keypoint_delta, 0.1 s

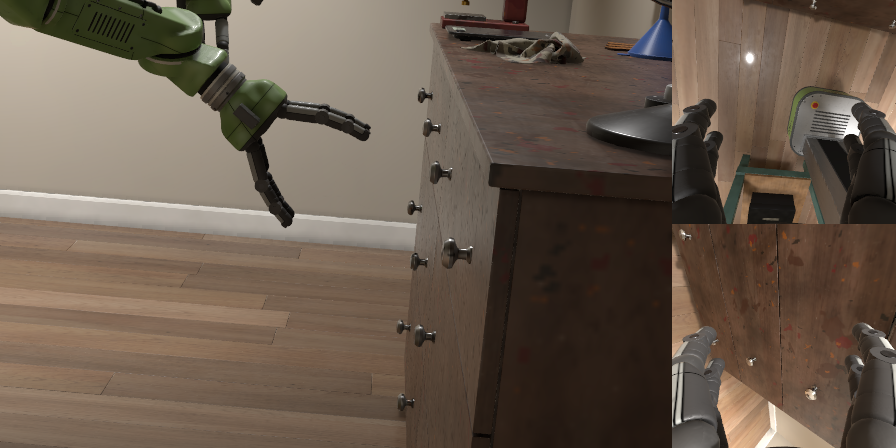R 3 295 1403, 80 60 -4, 60 -80 -2, 126, tips 18 -74 147, 18 74 146, -18 74 147, -18 -74 147. L -177 229 1748, 10 99 -5, 10 -6 -99, 126, tips 18 74 147, 18 -74 147, -18 -74 147, -18 74 147. Camera 411, 2 25 97, 100 -7 0

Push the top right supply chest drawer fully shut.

done
